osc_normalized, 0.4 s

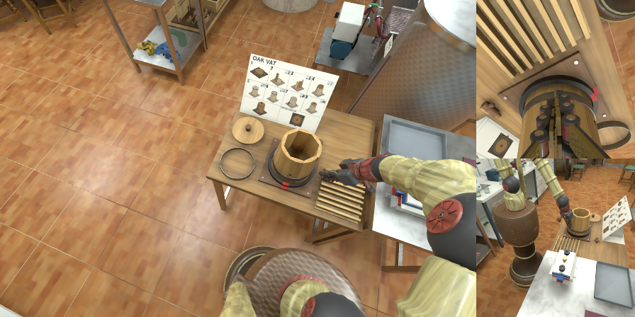R 497 99 935, 11 37 -92, -96 28 0, 0. Base. Camera 29 225 1764, 37 23 -90, 53 -85 0

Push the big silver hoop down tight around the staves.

[0.267, -0.020, 0.007, 0.010, 0.001, 0.449, 1.00, 0.000, 0.000, 0.000]
